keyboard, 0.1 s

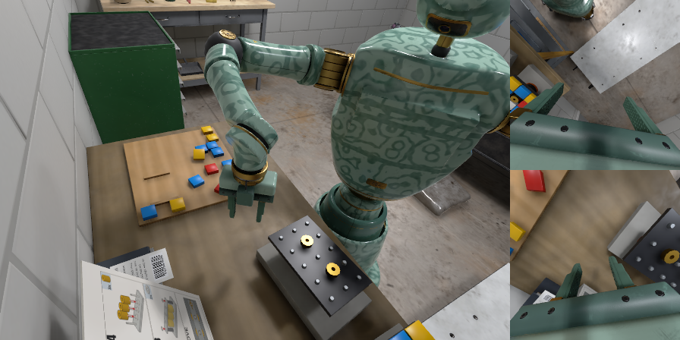R 15 482 390, 0 100 0, 99 0 -15, 50. L 612 368 142, 0 100 0, 92 0 -40, 110. Base. Camera 625, 5 67 74, 100 -7 0

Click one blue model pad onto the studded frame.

R> a21 f6 w7 q3
